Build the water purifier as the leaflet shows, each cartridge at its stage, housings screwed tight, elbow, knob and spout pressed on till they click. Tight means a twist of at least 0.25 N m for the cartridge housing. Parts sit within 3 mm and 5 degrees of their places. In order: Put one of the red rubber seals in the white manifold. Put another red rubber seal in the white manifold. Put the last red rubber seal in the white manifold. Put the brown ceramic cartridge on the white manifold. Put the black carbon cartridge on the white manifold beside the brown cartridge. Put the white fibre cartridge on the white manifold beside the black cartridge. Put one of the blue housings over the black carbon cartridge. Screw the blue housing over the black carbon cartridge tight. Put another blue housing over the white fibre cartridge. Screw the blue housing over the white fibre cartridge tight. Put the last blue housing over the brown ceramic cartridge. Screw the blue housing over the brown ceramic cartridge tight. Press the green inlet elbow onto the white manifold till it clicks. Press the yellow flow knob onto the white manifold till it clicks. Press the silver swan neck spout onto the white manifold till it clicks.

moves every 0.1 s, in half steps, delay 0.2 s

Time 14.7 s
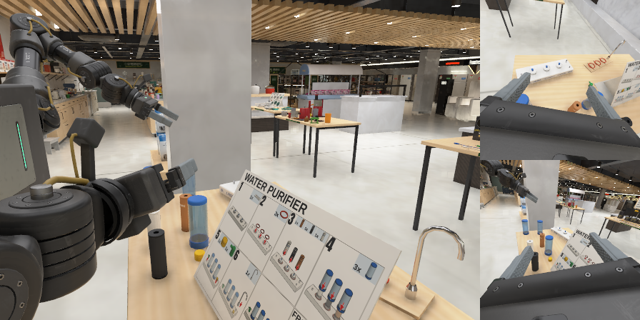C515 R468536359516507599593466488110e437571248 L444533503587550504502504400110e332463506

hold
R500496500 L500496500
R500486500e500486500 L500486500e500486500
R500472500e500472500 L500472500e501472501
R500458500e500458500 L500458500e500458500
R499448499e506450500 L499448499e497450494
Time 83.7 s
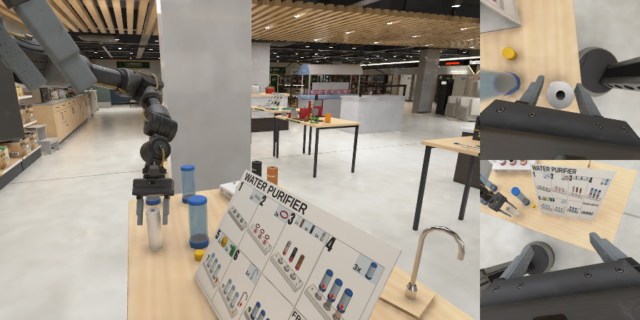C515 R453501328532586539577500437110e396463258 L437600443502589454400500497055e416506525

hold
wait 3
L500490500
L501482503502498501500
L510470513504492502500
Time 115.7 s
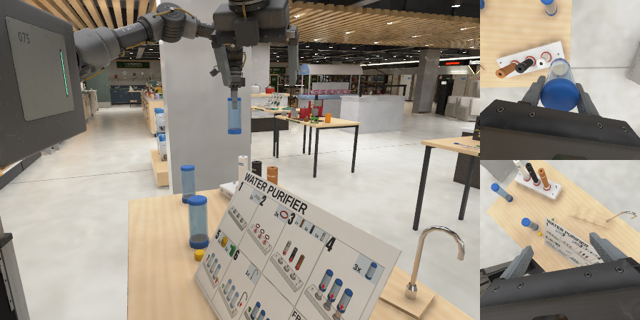C515 R508501388515586548595500470110e482463301 L494527562500600500491500600056e440451530

hold
hold
hold
hold
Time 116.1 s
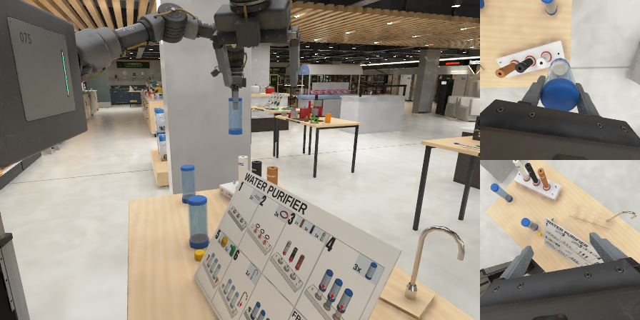C515 R509501389515587548595500470110e482464301 L495528563500600499491501600056e440451530

hold
B496500490
B489500474
R496498496 L499496496 B483501459
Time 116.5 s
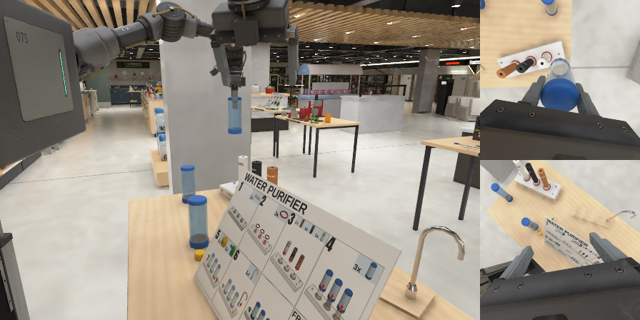C515 R509501387515586548595500470110e482464301 L495527562500600500491500600056e440451530

B481501454
B485501462
B492500481
hold
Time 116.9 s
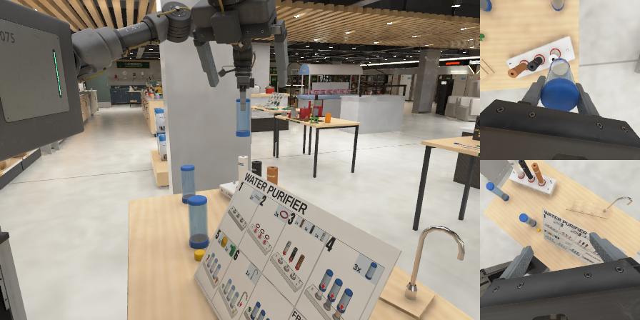C515 R501501374520587546592500461110e466463290 L505528549500600499501501600056e447451521

R511504519 L506512515
L503508512
L497498500
hold
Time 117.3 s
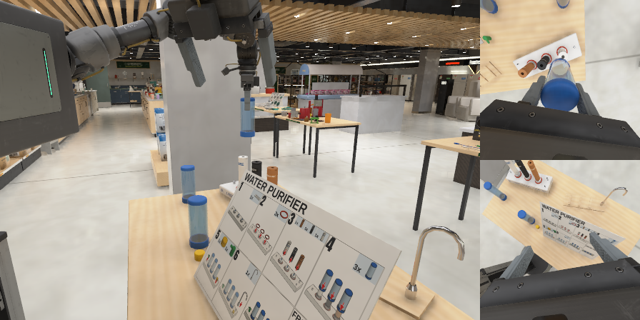C515 R498501369521586546591500458110e460464287 L508528543500600500504500600056e449451519

R494498488
hold
hold
hold
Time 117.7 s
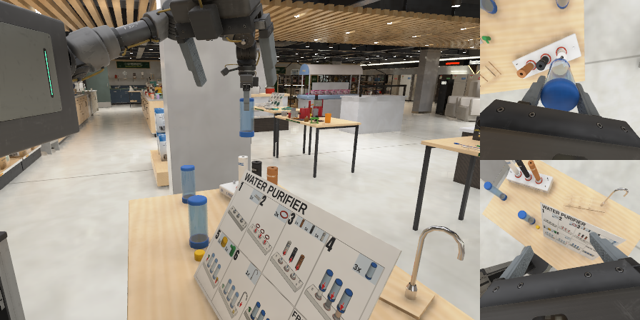C515 R498501369521586546591500458110e460463287 L507527543500600500504500600056e448451519

hold
B502500504
B507500517
B514500534
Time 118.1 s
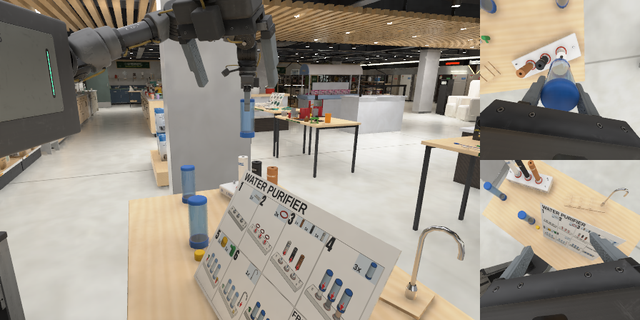C515 R499501370521586546591500458110e460464287 L508528544500600499504501600056e448451519

R505502507 L502504507 B519501546
B518501544
B512500528
hold
